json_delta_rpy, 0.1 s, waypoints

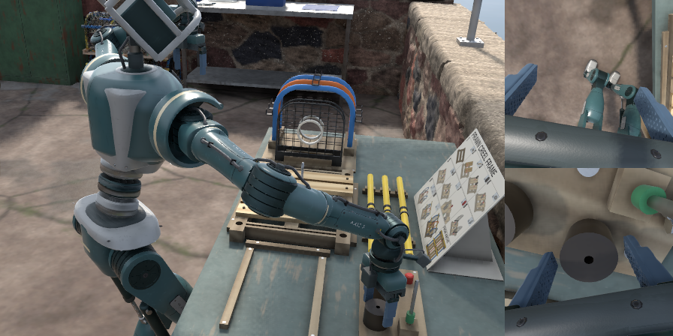R 275 -632 40, 0 0 -100, -34 -94 -1, 76. L 400 363 359, 0 -1 -100, 26 -97 1, 110. Base. Camera -523 -1183 826, 56 71 -43, 79 -61 2

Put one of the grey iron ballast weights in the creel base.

{"right": {"position": {"x": 0.0, "y": 0.0, "z": -9.0}, "rotation": {"roll": 0.0, "pitch": -0.1, "yaw": 0.0}}, "left": {"position": {"x": -0.3, "y": 0.2, "z": 0.1}, "rotation": {"roll": 0.0, "pitch": 0.0, "yaw": -0.5}}, "base": {"forward": -0.2, "left": 0.0, "turn_left": 0.0}}
